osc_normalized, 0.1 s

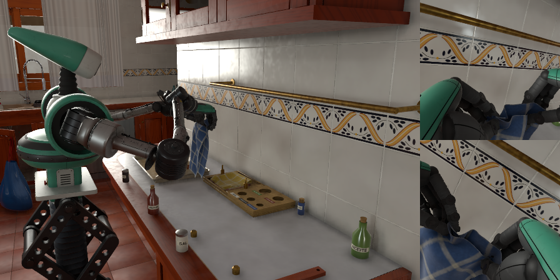R 528 -43 309, 33 23 -92, 92 16 37, 0, tips 19 50 120, 22 59 127, 4 48 123, -13 47 122, -27 50 110. L 529 40 314, 9 -85 -52, -92 13 -38, 0, tips 19 -49 120, 22 -61 127, 5 -50 123, -13 -50 122, -27 -51 109. Base. Camera -86 -1312 591, 43 87 -23, 90 -45 -1

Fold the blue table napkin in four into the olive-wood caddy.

[-0.002, -0.001, -0.004, 0.015, 0.005, 0.000, 1.00, 0.000, 0.000, 0.000, 0.000, 0.000, 0.000, 0.000, 0.000, 0.000, 0.000, 0.000, 0.000, 0.000, 0.000, 0.000, -0.002, -0.002, -0.001, 0.005, 0.005, 0.000, 1.00, 0.000, 0.000, 0.000, 0.000, 0.000, 0.000, 0.000, 0.000, 0.000, 0.000, 0.000, 0.000, 0.000, 0.000, 0.000, 0.000, 0.000, 0.000]
